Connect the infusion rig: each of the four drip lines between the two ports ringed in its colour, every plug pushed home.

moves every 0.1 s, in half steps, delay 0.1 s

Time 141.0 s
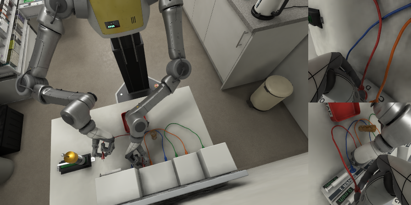C564 R437686277489562422588542521001t518538622i519562624m507548569r489546561e351660353 L477720271549552430584451523000t518462622i519441624m507451568r489454560e523671380

Lt507464480
Lt507464480
Lt507465480
hold
L504500497
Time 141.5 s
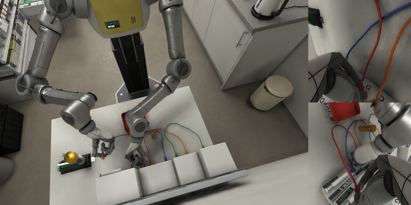C564 R437686277489562422588542521001t518538622i519562624m507548569r489546561e351660353 L477720271549552430584451523000t518462622i519440624m507451568r489454560e523671380

L505500496497502501500
L505500494
L506500492
L506500489
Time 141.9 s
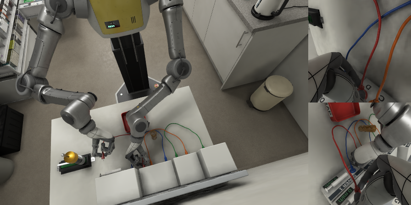C564 R437686277489562422588542521001t518538622i519562624m507548569r489546561e351660353 L478720271549551429584452523000t518462622i519440624m507451568r489454560e523671381

R502500501
Ri501494497 L506502489
hold
L504500497
